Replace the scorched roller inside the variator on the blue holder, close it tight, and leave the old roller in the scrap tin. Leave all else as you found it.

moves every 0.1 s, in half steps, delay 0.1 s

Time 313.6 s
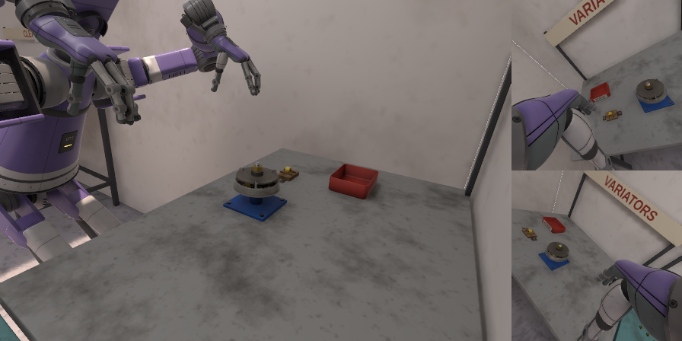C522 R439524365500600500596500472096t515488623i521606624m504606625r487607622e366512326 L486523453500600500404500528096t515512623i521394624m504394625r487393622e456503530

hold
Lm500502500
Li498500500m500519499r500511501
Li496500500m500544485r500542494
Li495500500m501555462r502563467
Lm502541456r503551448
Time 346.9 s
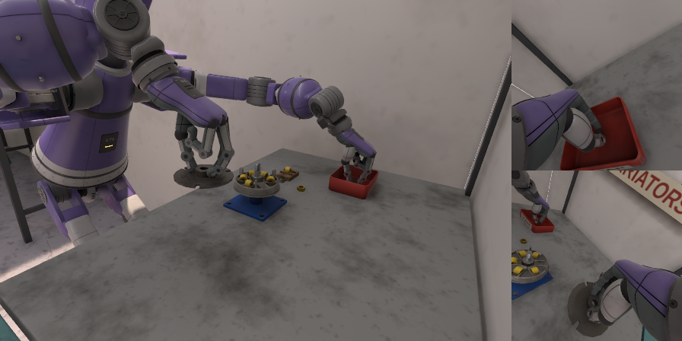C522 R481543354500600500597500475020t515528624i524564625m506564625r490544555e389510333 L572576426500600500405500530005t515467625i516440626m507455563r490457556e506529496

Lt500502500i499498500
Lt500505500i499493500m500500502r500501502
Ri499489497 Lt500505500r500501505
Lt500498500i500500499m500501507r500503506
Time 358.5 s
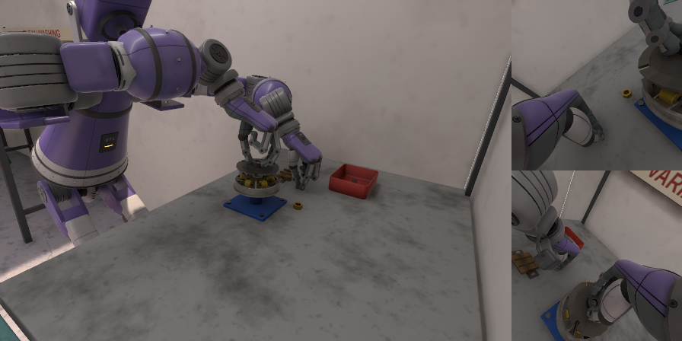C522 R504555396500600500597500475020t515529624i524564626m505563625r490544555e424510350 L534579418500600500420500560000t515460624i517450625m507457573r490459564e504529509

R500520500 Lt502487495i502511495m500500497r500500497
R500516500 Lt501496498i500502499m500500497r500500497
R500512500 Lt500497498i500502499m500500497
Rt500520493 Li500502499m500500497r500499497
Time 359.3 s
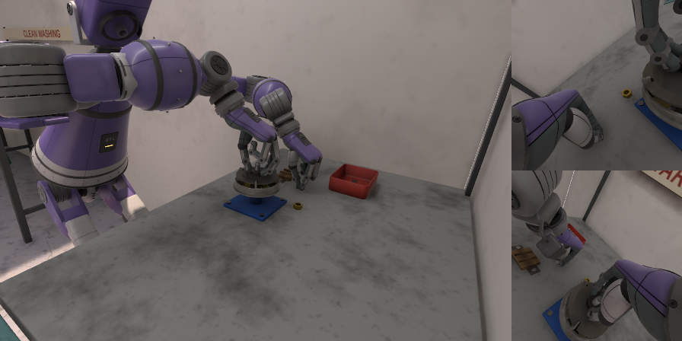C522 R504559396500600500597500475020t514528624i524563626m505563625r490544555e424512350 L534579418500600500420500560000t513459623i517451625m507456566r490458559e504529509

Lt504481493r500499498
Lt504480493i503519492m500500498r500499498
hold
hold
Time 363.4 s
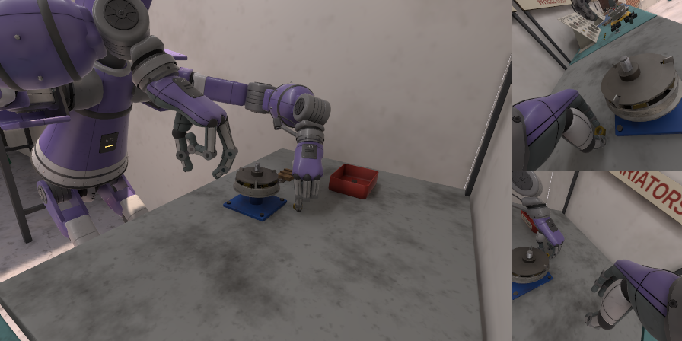C522 R481542354500600500597500475038t515520624i524573626m506573626r490541566e388509333 L529579394500600500512500599007t515468625i515436626m507457574r490460566e506533486

Lt501489497i502510497m500500498r500499498
Lt502482494i503517494m500500497r500500497
Lt502480493i503518493m500500497
Lt502480493i503519493m500500497r500500497
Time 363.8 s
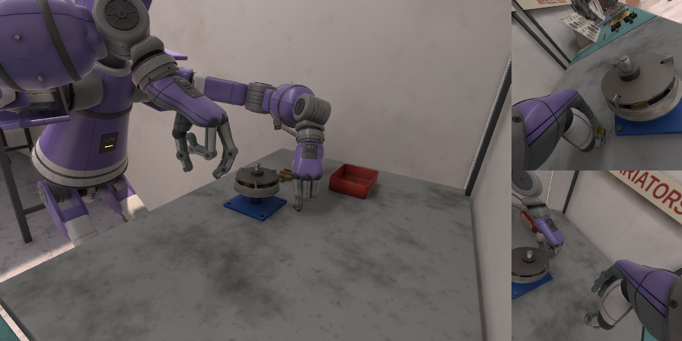C522 R481542354500600500597500475038t515520624i524573626m506573626r490541566e388509333 L529579394500600500512500599004t515466624i516437625m507457572r490459564e506533486

Lm500500497r500500497
Lm500500497
Lm500500497r500500497
hold
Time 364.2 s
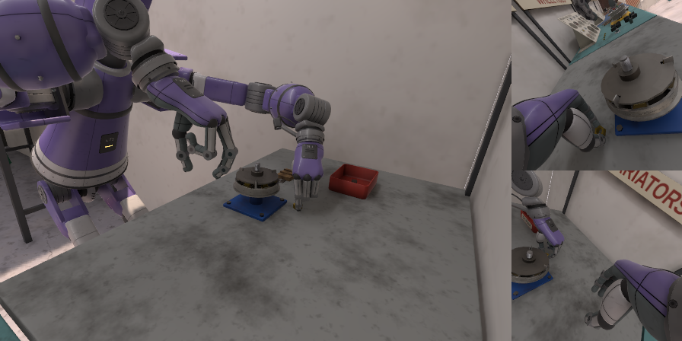C522 R481542354500600500597500475038t515520624i524573626m506573626r490541566e388509333 L529579394500600500512500599004t515466624i515438625m507456568r490460560e506533486

Lm500500497r500499497
L500500500
L500486500m500500497r500499498e502486500
L500466500
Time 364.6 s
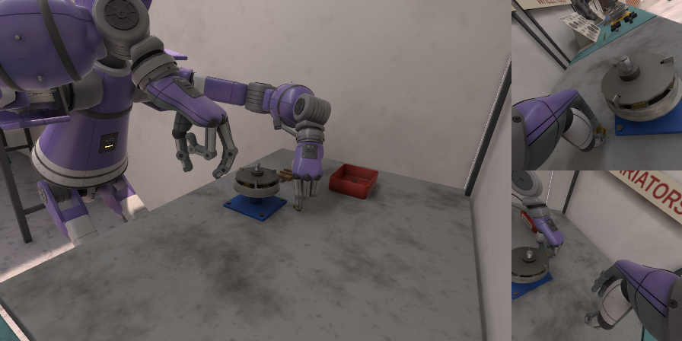C522 R481542354500600500597500475038t515520624i524573626m506573626r490541566e388509333 L529578394500600500512500599004t515466624i515438625m507456565r490459557e506532486

L500436500
L498416500t503480493m499499499r500498499
L500398500
L496398499500496500500e501448496
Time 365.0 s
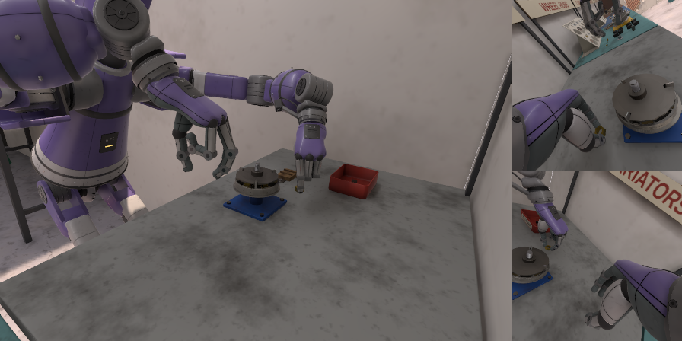C522 R481542354500600500597500475038t515520624i524573626m506573626r490541566e388509333 L529562394501600500512500599004t515466624i515438625m506456563r490457556e507525485

L482412500500474500500
L462436503500448500500
L448466507500426500500
L441488504500414500500
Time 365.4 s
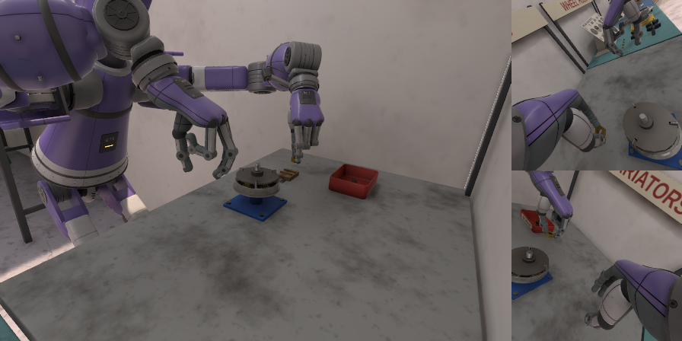C522 R481542354500600500597500475038t515520624i524573626m506573626r490541566e388509333 L522548395501600500481500598004t515466624i515438625m506455563r490457556e507516490

L439500503500410502500
L439502503499410502500e496468476
L441502504498414500500e494464458
L445504503498422500500
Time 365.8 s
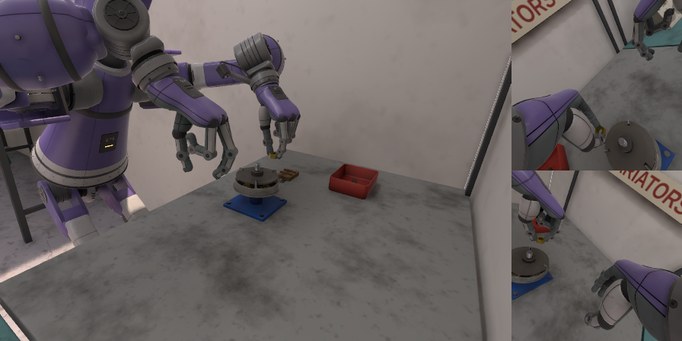C522 R481543354500600500597500475038t515520624i524573626m506573626r490541566e388510333 L510549396501600500427501568004t515466624i515438625m506455563r490457556e506509487

L461512501500442500500
L477520499500466502500
L490518500500484502500
hold
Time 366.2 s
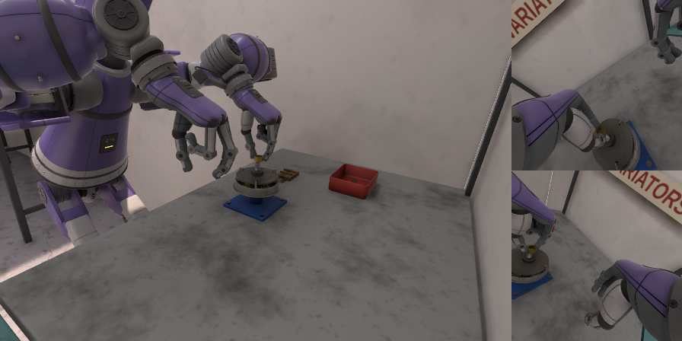C522 R481542354500600500597500475038t515520624i524573626m506573626r490541566e388510333 L504551396501600500410501544004t515466624i515438625m506455563r490457556e505508480

hold
hold
L500502500
L500504502
L499508504
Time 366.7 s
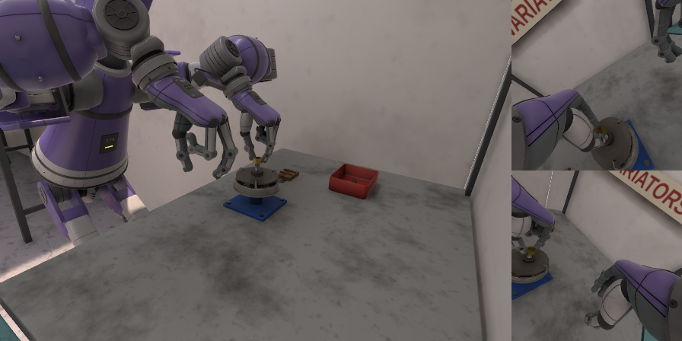C522 R481542354500600500597500475038t515520624i524573626m506573626r490541566e388510333 L504552396500600500410500544004t515466624i515438625m506455563r490457556e505508480

L499510504
L499512502
L500512500
L500512500
